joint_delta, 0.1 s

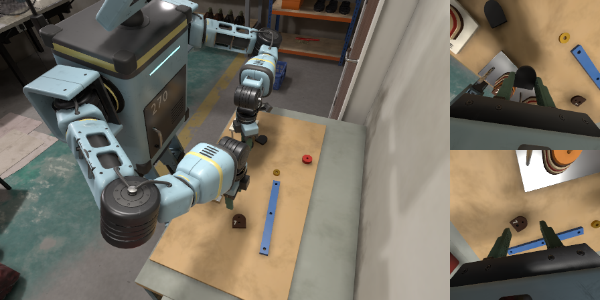R joints 101 39 -111 117 -99 71 -100, 375 -162 115, 1 1 -100, 3 100 1, 59. L joints 86 27 -93 117 74 -87 -53, 338 69 120, 0 0 -100, 59 -81 0, 40. Torso joints 508. Base. Camera 546 -603 840, -27 62 -73, 93 37 -4

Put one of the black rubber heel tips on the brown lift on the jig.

R471501473437484458276500 L506493465586490503358496 B500500500
